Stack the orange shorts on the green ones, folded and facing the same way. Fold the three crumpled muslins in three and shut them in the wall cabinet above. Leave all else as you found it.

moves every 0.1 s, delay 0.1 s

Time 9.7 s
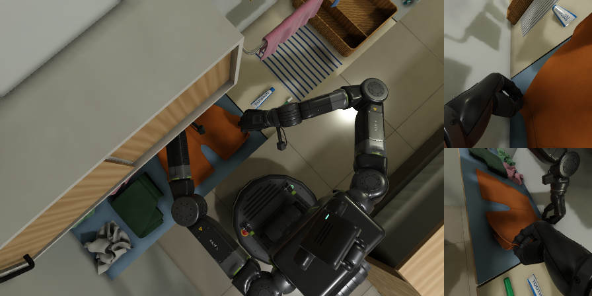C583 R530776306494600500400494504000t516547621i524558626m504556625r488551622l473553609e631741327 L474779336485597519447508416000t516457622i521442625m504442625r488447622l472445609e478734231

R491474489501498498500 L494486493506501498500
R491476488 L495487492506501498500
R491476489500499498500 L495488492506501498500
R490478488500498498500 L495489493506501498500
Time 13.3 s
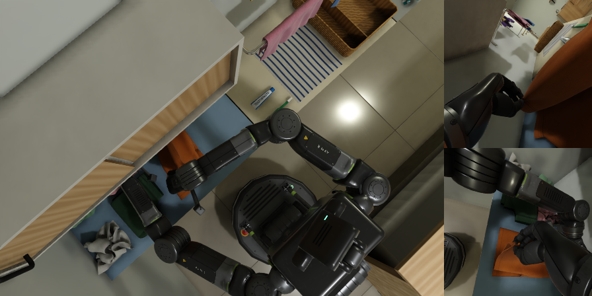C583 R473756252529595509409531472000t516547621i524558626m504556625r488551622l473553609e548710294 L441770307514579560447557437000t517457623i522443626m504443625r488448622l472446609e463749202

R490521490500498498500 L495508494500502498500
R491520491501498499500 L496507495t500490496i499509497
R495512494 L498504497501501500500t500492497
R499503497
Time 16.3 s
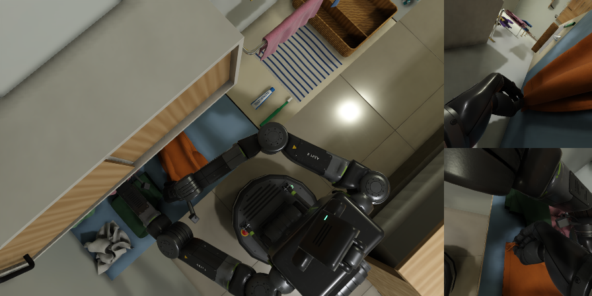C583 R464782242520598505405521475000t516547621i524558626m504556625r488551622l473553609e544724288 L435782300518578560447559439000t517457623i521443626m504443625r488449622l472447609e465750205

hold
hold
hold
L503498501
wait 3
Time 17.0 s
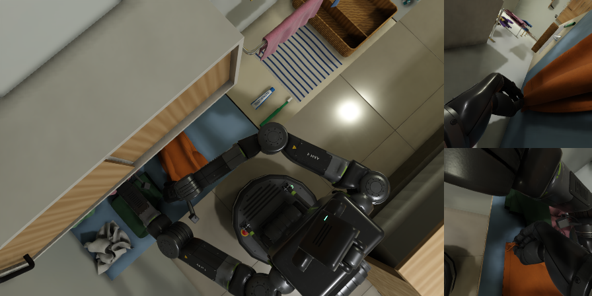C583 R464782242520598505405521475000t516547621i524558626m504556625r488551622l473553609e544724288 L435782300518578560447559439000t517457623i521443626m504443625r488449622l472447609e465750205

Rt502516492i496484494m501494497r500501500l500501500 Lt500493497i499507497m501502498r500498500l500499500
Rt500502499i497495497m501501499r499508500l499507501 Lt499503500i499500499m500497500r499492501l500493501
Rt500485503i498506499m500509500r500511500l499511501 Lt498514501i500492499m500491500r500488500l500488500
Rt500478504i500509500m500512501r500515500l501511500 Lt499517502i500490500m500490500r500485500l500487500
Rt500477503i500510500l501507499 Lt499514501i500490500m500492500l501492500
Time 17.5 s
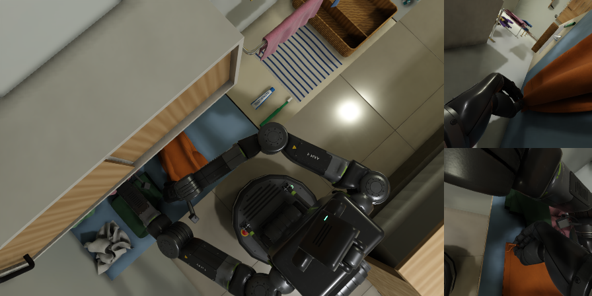C583 R464782242520598505405521475000t515546621i521559626m504558625r487556622l472557610e544724288 L435782300518578560447559439002t516459623i521442625m504441625r487444622l472443610e465750205

Rt500489501i500505500m500505500l501507499 Li500496500r500494500l501493500
Rt500497500m500501500 Lt500502500i500499500
Rt500501500l500504500
R501496500 L501498498
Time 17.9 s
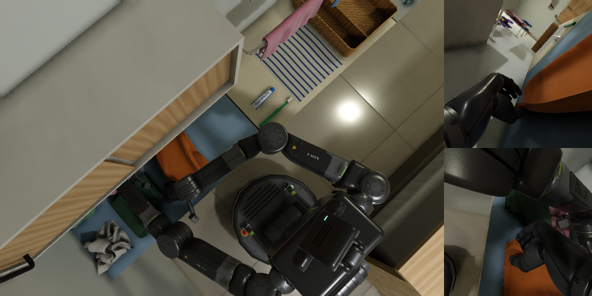C583 R464782242520598505405521475029t515524624i521568625m504569625r488568622l473569609e544724287 L435782300518578560447559439028t515475624i521432625m504432625r488431622l473430609e465750205

R501492499500501501500 L498497496
R500488498500502502500 L495495493
R501486499500502502500 L494493491
R501485500499502502500r500501500 L493492490
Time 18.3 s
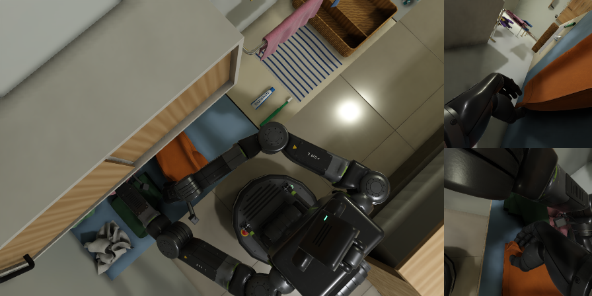C583 R463779242519598505405520476028t515525624i521568625m504568626r488568622l473571609e544723288 L433781299518578560447559439028t515475624i521432625m504431625r488431622l473429609e464749205

R502483500499502502500 L491491489500499500500
R505480503499504503500t500499500i500502500m500502500r500502500l500502500 L491488486498496500500t500501500i500499500r500499500
R510477508500507505500 L492484481497493501500e488504463
R516475512500509506500t500497500i500503500m500503500r500503500l500503500 L495482476496490501500m500499500l500499500
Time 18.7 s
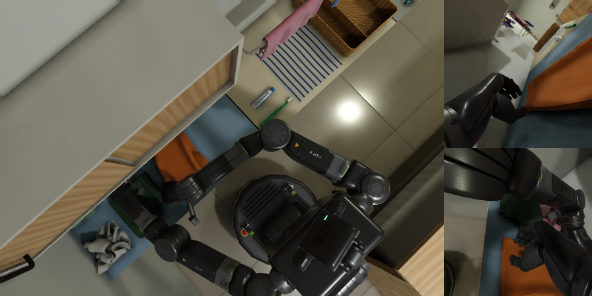C583 R464772242516599503403516480029t515525624i521569625m504569626r487570622l473571609e545719290 L429778294517579559448558437028t515475624i521432625m504431625r488431622l473429609e462748201

R521475517499510506500r500502500 L498480472496489501500
R524479521499511505500t500497500i500503500m500503500r500503500l500503500 L500479470496489501500
R525485524500513504500 L502481470495488500500
R526491525500514504500t500497500i500503500m500503499r500503500l500503500 L504484470494488499500
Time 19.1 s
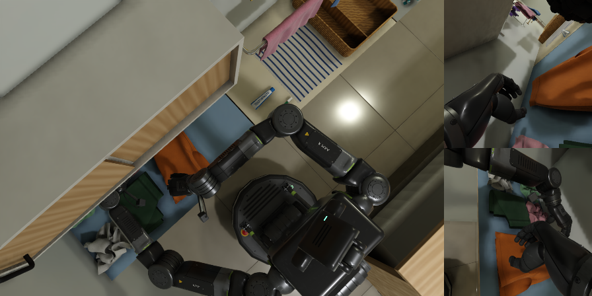C583 R471763249507600501400507495035t515522624i521572625m504572626r487573622l473575609e554713301 L426771283506583556458553426030t515475624i521431625m504431625r488430622l473428609e458749179

R527493527501515504500t500497500 L506486468494488498500
R528494530501515503500t500496500i500503500m500503500r500503500l500503500 L509487467494487498500e501482454
R529494533501515503500 L511488465494487498500e503478454
R529495534500515503500t500496500i500503500m500503500r500503500l500503500 L512488465494487498500
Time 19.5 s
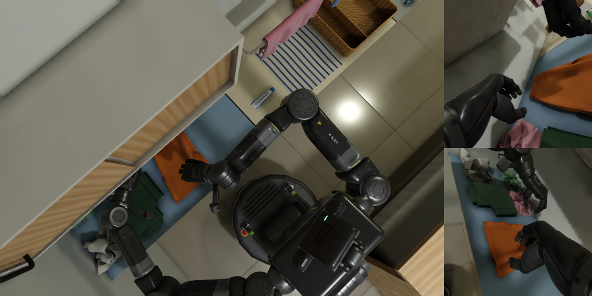C583 R482760261501600501401501517042t515519624i521575625m504575625r487576622l473578609e564709311 L428765269498587549474547415030t515475624i521431625m504431625r488430622l473428609e457744159

R529497535500515503500 L512488466494488498500
R528497534501515503500t500497500i500503500m500503500r500503500l500503500 L512488468494488498500
R527498533502515503500 L511489469494487497500
R525499533502515502500 L511490469493488496500
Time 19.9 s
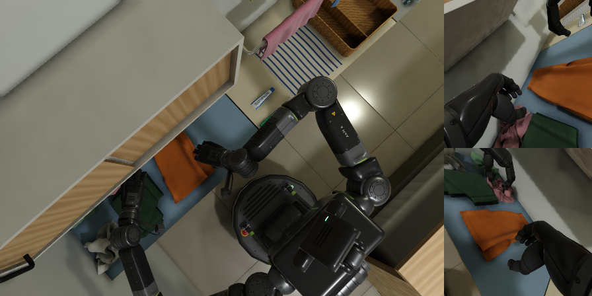C583 R492758273497600501407497535048t515515624i521578625m504578625r487579622l472581609e577708320 L432761256492591541489541409030t515475624i521431625m504431625r488430622l473428609e460734141

R523501533502515502500 L510490470493488496500
R522501534502515502500t500499500i500501500m500501500r500501500l500501500 L510489471493488496500
R522502535501515502500 L510490472493488495500
R521503535502515501500i500501500m500501500r500501500l500501500 L510490473494488495500
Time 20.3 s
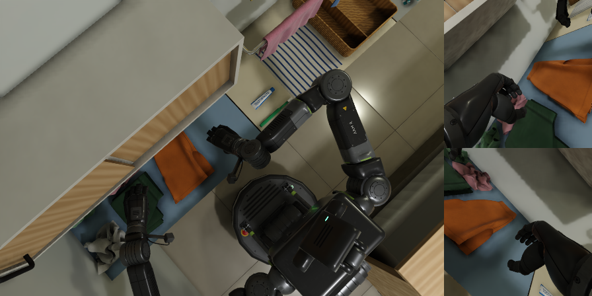C583 R503759290493600505419491557051t515514624i521580625m504580625r487580622l472583609e588708325 L436757241490595529511530405030t515475624i521431625m504431625r488430622l473428609e465726130

R520504535502516501500m500501500 L511491473494488496500
R519504535502516502500t500499500i500501500m500501500r500501500l500501500 L511491472493488496500
R519505536502515502500m500501500 L511492472493488496500
R516505532502513501500 L510493477494490496500
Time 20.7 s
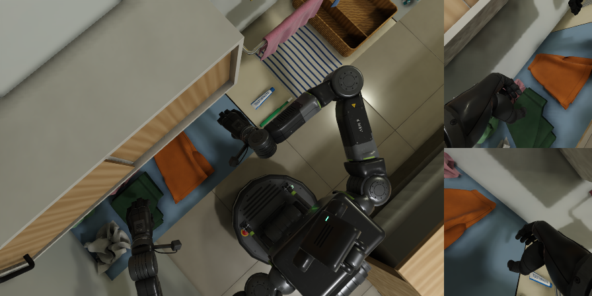C583 R510760303492599508432489572053t515513624i521581625m504581625r487581622l472584609e597710328 L440754230492598520527522406030t515475624i521431625m504431625r488430622l473428609e471721122

R509502518501507501500 L506496488
L502498497
R500499499500500500500
hold
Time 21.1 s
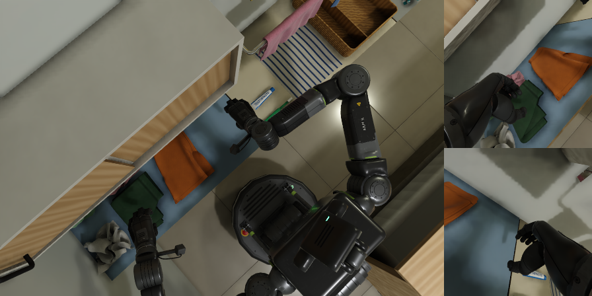C583 R515762313492599511443486581054t514512624i521581625m504582625r487582622l472584609e602711329 L443752222494599513538514409030t515475624i521431625m504431625r488430622l473428609e474718118

hold
R500503489493501501500
R499508478485501502500
R498510473482501503500
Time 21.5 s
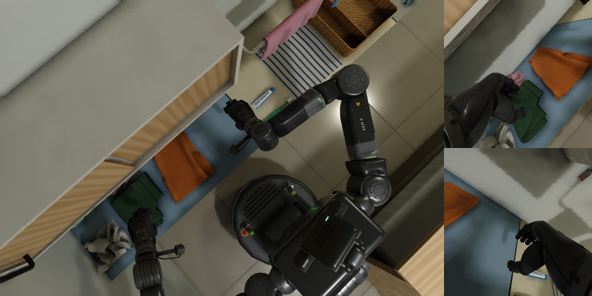C583 R515763311492599508444489582054t514512624i521581625m504582625r487582622l472584609e601712329 L443752222495599513538514409030t515475624i521431625m504431625r488430622l473428609e473718118

R499508473481502503500
R499506473482503502500
R500504474482504501500
R500503474483504501500
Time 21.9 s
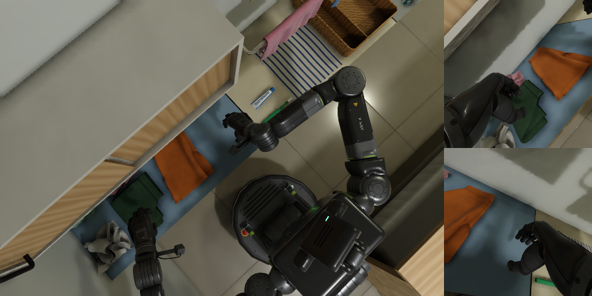C583 R514766299488598481447509584054t514512624i521581625m504582625r487582622l472584609e601717329 L443752222495599513538514409030t515475624i521431625m504431625r488430622l473428609e473718119

R500502475483505501500
R501501474482505500500
R501499475482505500500
R501498475482506500500
